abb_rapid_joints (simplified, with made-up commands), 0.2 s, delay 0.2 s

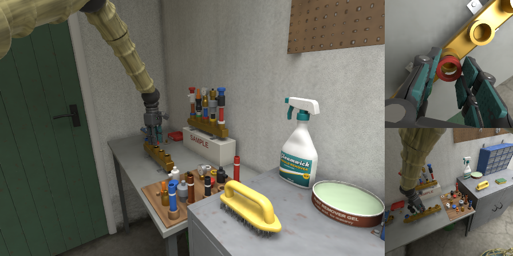R joints 119 -14 -3 77 12 -42 105, 879 -89 115, -1 -1 -100, -97 22 0, 33. Torso joints 727. Camera 16 -543 449, 92 27 -28, 27 -96 -4
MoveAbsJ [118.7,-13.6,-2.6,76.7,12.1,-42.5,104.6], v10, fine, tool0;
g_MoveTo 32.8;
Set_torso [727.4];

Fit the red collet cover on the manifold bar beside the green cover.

MoveAbsJ [118.4,-13.5,-2.6,76.8,12.2,-41.9,104.5], v20, fine, tool0;
g_MoveTo 23.3;
